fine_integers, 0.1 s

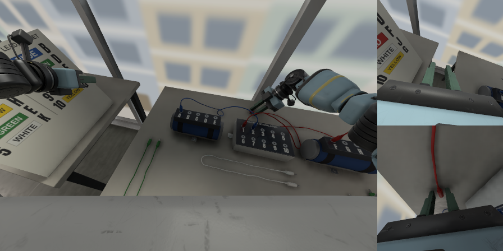R 632 -342 816, 0 50 -87, -100 -4 -2, 25. L 566 347 1048, 81 -7 -59, -9 -100 0, 25. Base. Head 0 54. Camera 185 0 1304, 59 0 -81, 0 -100 0
63232,-34247,81562,-19625,18857,5061,2542,56628,34737,104793,27586,-1281,14095,2454,0,0,0,-9,9442

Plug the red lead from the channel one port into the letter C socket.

63231,-34145,81177,-19624,18855,5057,2515,56664,34699,104756,27591,-1282,14086,2454,-1,-19,1,-9,9437
